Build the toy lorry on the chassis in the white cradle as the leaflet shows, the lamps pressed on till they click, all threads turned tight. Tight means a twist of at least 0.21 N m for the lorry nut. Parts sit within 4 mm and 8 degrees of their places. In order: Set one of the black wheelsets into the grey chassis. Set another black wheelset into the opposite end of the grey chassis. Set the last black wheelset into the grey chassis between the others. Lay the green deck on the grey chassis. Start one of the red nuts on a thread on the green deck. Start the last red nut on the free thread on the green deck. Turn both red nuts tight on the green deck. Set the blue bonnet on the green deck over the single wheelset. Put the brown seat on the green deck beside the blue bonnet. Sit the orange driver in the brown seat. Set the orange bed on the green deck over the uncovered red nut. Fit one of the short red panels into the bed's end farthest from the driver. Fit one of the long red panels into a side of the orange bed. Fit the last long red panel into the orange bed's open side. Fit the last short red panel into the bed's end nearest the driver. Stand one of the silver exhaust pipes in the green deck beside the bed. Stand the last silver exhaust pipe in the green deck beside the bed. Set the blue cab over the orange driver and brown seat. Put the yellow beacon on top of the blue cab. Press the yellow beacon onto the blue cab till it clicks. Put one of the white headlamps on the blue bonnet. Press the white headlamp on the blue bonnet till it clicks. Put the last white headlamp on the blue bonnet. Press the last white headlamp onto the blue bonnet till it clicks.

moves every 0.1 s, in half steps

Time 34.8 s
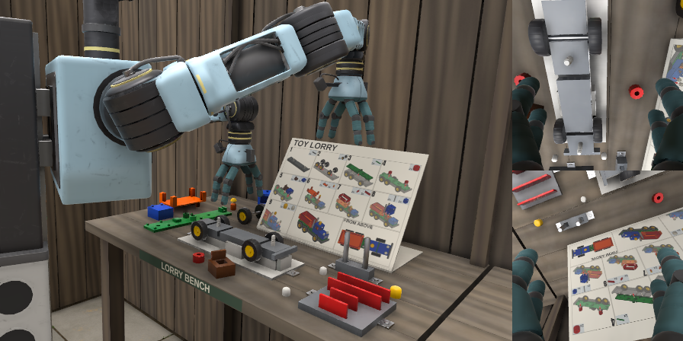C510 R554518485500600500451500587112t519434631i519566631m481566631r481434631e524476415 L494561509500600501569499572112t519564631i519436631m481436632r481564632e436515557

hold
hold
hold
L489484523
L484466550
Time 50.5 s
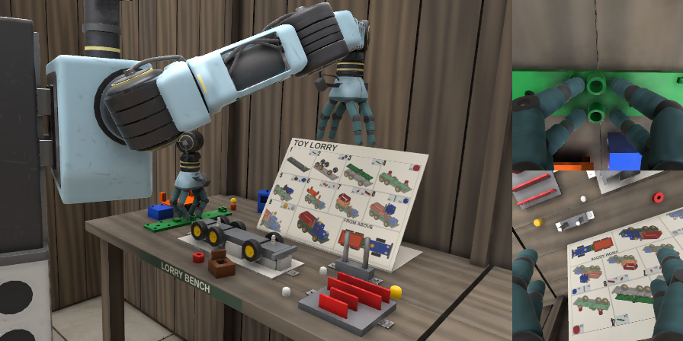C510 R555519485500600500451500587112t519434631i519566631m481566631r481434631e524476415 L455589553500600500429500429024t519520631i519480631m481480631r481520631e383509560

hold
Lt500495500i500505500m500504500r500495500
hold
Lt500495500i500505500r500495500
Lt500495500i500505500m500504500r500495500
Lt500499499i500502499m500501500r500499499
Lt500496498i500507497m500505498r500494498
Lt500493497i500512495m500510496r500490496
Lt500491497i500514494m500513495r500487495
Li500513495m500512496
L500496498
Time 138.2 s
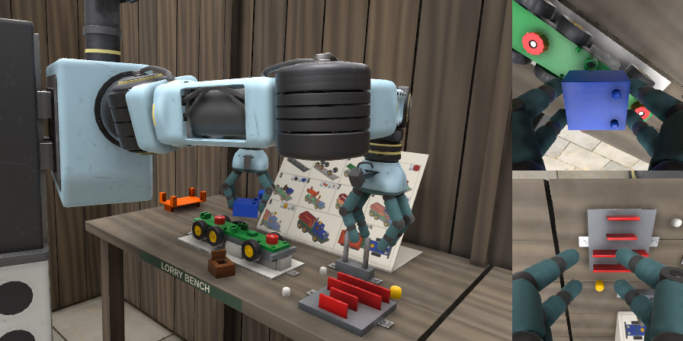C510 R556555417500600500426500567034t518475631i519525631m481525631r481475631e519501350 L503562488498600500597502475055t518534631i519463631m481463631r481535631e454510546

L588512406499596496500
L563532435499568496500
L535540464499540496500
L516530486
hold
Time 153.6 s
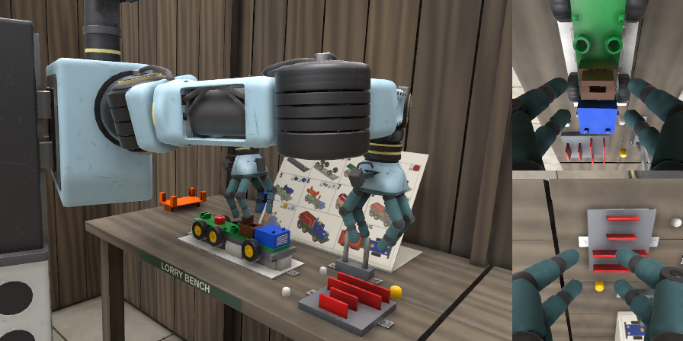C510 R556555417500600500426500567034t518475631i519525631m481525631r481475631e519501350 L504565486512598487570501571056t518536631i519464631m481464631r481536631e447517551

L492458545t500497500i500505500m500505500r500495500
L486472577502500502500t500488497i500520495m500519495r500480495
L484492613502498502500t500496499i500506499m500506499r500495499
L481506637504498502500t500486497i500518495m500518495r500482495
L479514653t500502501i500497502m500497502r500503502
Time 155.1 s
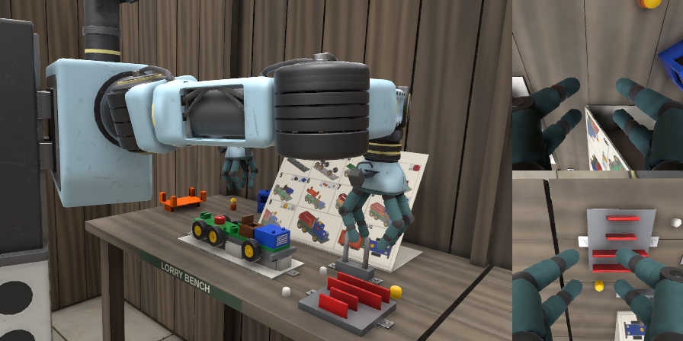C510 R556555418500600500426500567034t518475631i519525631m481525631r481475631e519501350 L493567567508599491568501573034t518525631i519475631m481475631r481525631e412512564

L480526639
L485538603504498501500
L490548565504498501500
L496540532
hold
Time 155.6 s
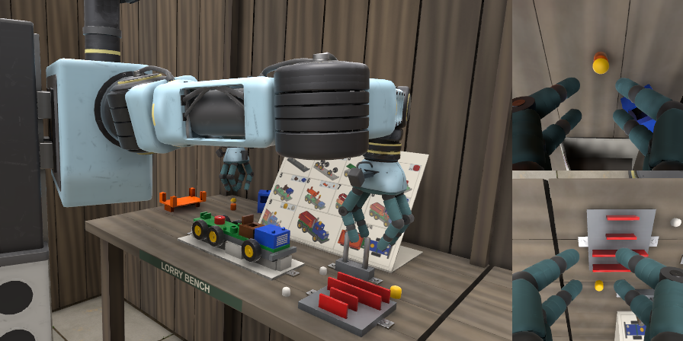C510 R556555418500600500426500567034t518475631i519525631m481525631r481475631e519501350 L490575587508599492567501574034t518525631i519475631m481475631r481525631e414515564

hold
hold
hold
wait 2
L499498496
L501498496
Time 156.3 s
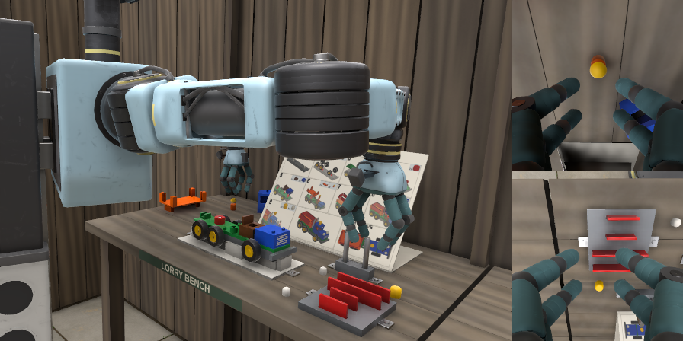C510 R556555418500600500426500567034t518475631i519525631m481525631r481475631e519501350 L490576588508599493567500574034t518525631i519475631m481475631r481525631e415515564

hold
hold
hold
L498516498
L500534498
L500548500
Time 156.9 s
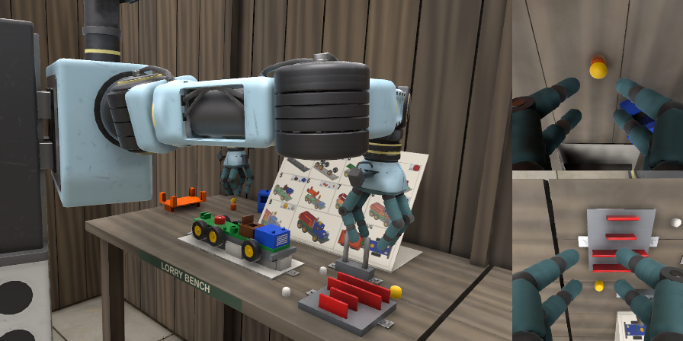C510 R556555418500600500426500567034t518475631i519525631m481525631r481475631e519501350 L491578587508599493567500574034t518525631i519475631m481475631r481525631e415516563

L500550500
L498544500
L498536498
L496524498
hold
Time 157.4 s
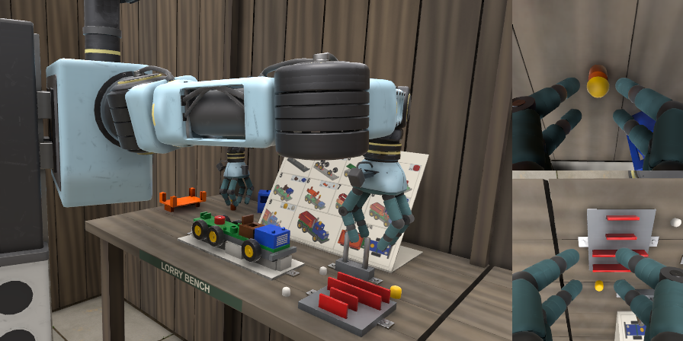C510 R556555418500600500426500567034t518475631i519525631m481525631r481475631e519501350 L491587587508599493567500574034t518525631i519475631m481475631r481525631e416519563

hold
hold
hold
Lt500495500i500505500m500505500r500495500
hold
Lt500494500i500505500m500505500r500495500
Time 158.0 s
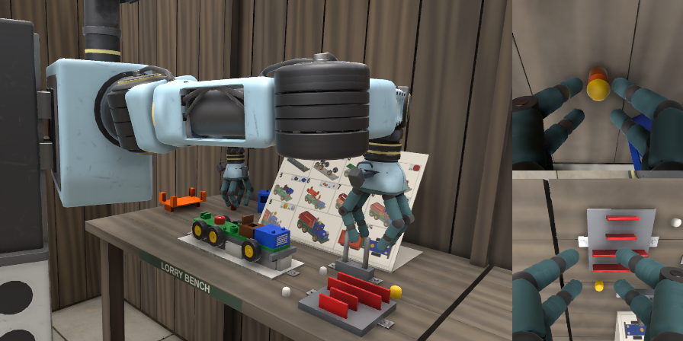C510 R556555418500600500426500567034t518475631i519525631m481525631r481475631e519501350 L491587587508599493567500574026t518521631i519479631m481479631r481521631e416519563

Lt500494500i500505500m500505500r500495500
Lt500494500i500505500m500505500r500495500
Lt500494500i500505500m500505500r500495500
Lt500494500i500505500m500505500r500495500
Lt500499500i500501500m500505500r500495500
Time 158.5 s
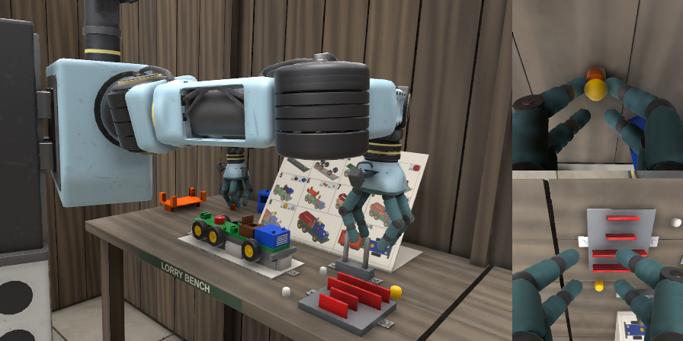C510 R556555418500600500426500567034t518475631i519525631m481525631r481475631e519501350 L491587587508599493567500574014t518513632i519483632m481486631r481514631e416519563

Lm500505500r500495500
Li500500499m500505500r500495500
Lm500505500r500495500
Lm500505500r500495500
Lm500505500r500495500
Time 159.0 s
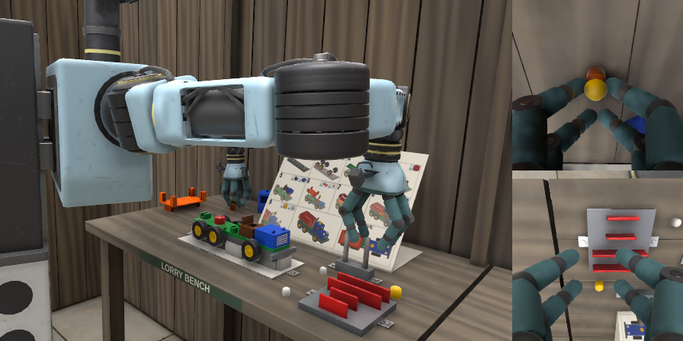C510 R556555418500600500426500567034t518475631i519525631m481525631r481475631e519501350 L491587587508599493567500574015t518514632i519483631m481492631r481507631e416519563

Lt500497499i500503499m500502499r500497499
Lt500494497i500508497m500506496r500493496
Lt500493497i500509497m500507496
L500498500t500494498i500509497r500493496
L500496500t500494498i500510497m500508496r500492496
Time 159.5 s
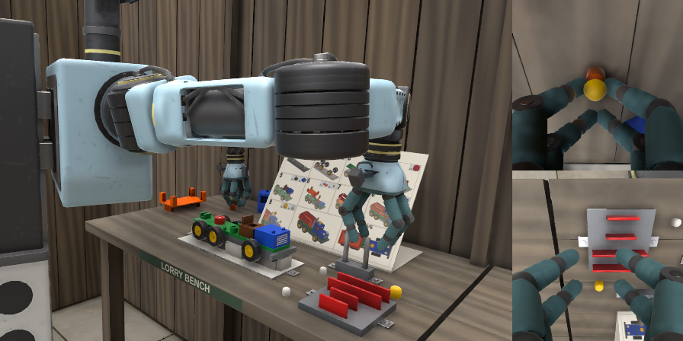C510 R556555418500600500426500567034t518475631i519525631m481525631r481475631e519501350 L491587588508599493567500574012t518512630i519484630m481494630r481506630e416519563

L500482498
L499462496
L501444478m500508497
L507436446
L512440407500502500500
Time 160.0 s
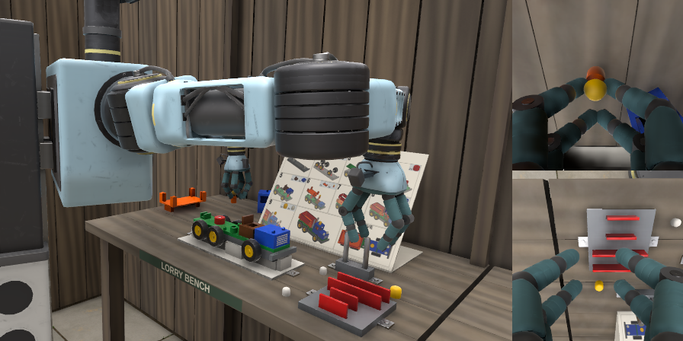C510 R556555418500600500426500567034t518475631i519525631m481525631r481475631e519501350 L492579583508599493567500574011t518512630i519484631m481494630r481506630e415516563

L518448371
L521454347e506488501
L523458334e516486500
L524460330e535494496
L522462327498502502500e547496494
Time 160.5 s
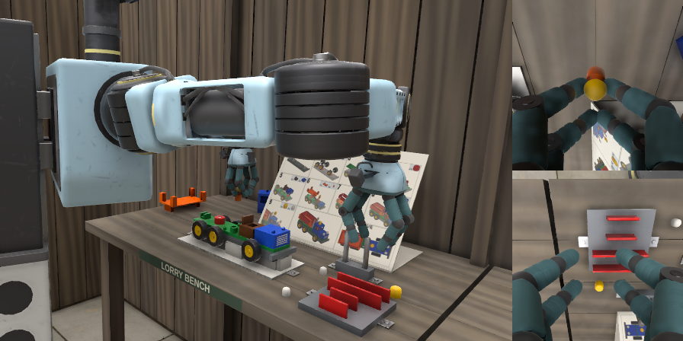C510 R556555418500600500426500567034t518475631i519525631m481525631r481475631e519501350 L497570552508600494568499574011t518512630i519484631m481494630r481506630e415514564

L524462328
L524462330
L524462330498502500500
L524460330
L522460327498502500500
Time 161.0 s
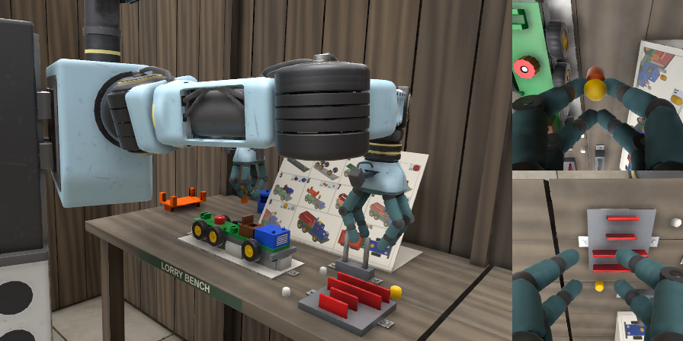C510 R556555418500600500426500567034t518475631i519525631m481525631r481475631e519501350 L502562518507600494568499573011t518512630i519484631m481494630r481506630e430514560

L522460327
L521464333498502500500
L520470343
L516488371
L512514409
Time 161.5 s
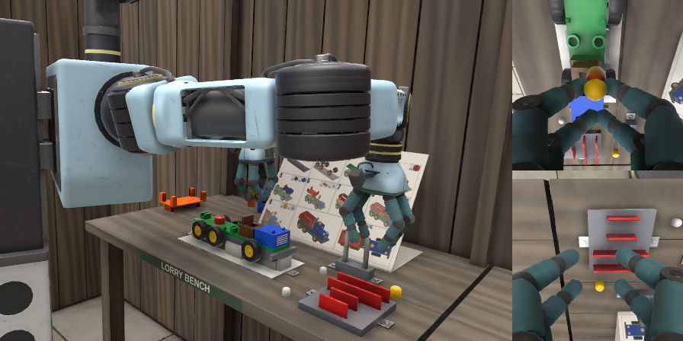C510 R556555417500600500426500567034t518475631i519525631m481525631r481475631e519501350 L507557487507600494569500572011t518512630i519484631m481494630r481506630e451512548

L505528446
L499524476
hold
hold
L498500500
hold
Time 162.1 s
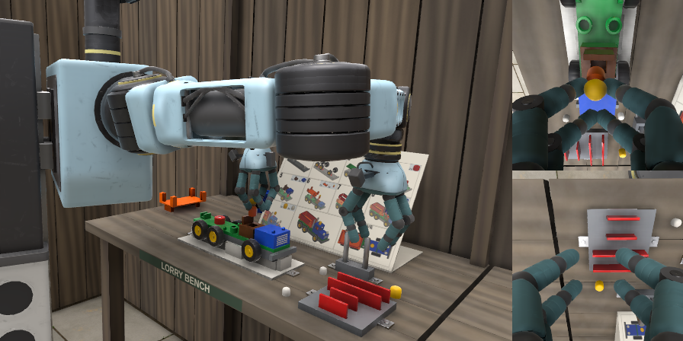C510 R556555417500600500426500567034t518475631i519525631m481525631r481475631e519501350 L507560482507599493569500572011t518512630i519484631m481494630r481506630e455514545

hold
L499502504498502502500
L501506506
L501508506496502503500
L499512504i500511496
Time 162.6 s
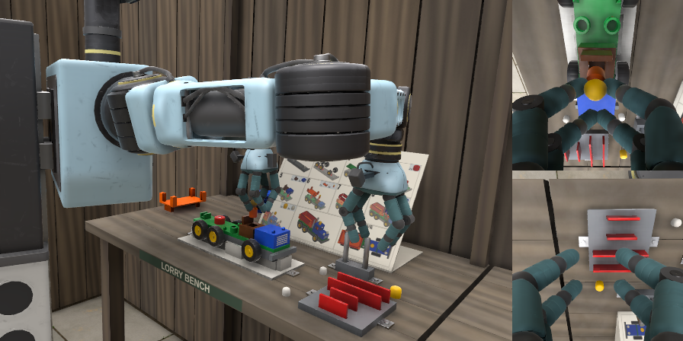C510 R556555417500600500426500567034t518475631i519525631m481525631r481475631e519501350 L508561483506599491570502571011t518512630i519484631m481494630r481506630e455515545

L498512504
L498512502500500500500
L498512502
L498512502
L498514500
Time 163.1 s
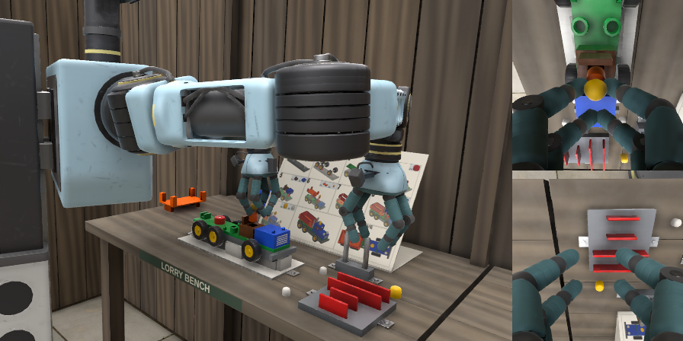C510 R556555417500600500426500567034t518475631i519525631m481525631r481475631e519501350 L508564483505599491570503571011t518512630i519484631m481494630r481506630e454516545

L498514502
L496514499
L496512501
L496512499
L498512502
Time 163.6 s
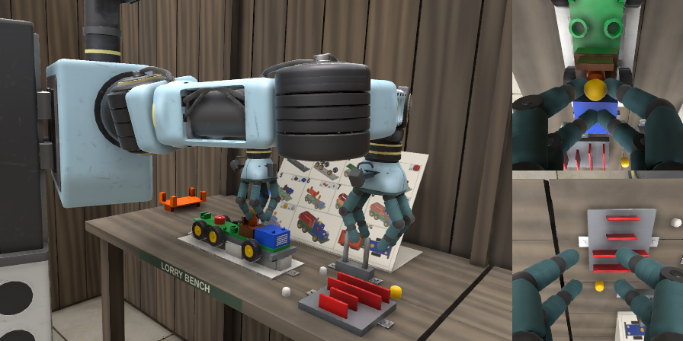C510 R556555417500600500426500567034t518475631i519525631m481525631r481475631e519501350 L508567483505599491570503571011t518512630i519484631m481494630r481506630e454517545

L498512500
L498512500
Lt500495499
L498504502
hold
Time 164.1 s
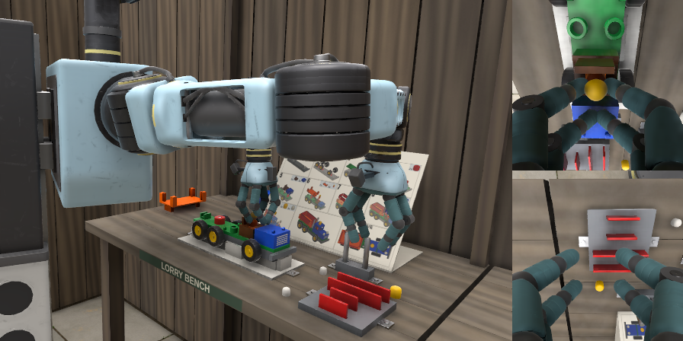C510 R556555417500600500426500567034t518475631i519525631m481525631r481475631e519501350 L508569483505599491570503571011t518512631i519485630m481494630r481506630e454518545

hold
Lt500497499i500505498m500504498r500496498
Lt500501500i500501500m500499500r500499500
Lt500502500i500498500m500498500r500502500
Lt500505500i500496500m500496500r500504500
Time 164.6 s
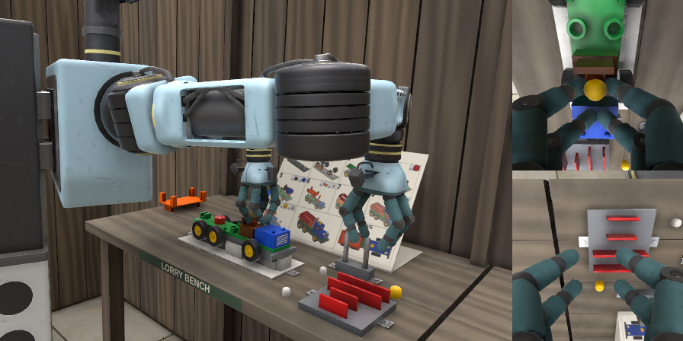C510 R556555417500600500426500567034t518475631i519525631m481525631r481475631e519501350 L508569483505599491570503571015t518513631i519483631m481492631r481507631e454518545

Lt500511500i500489500m500487500r500514500
Lt500523500i500475500m500475501r500526501
Lt500530500i500468500m500465501r500535501
Lt500531500i500467500m500464500r500537500
Li500481499m500474499
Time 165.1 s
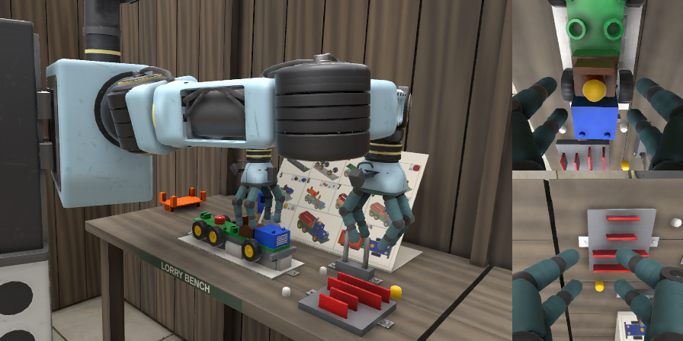C510 R556555417500600500426500567034t518475631i519525631m481525631r481475631e519501350 L508569483505599491570503571085t518549632i519448632m481455632r481545632e454518545

Li500492499
hold
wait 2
L496498499
L496496499
hold
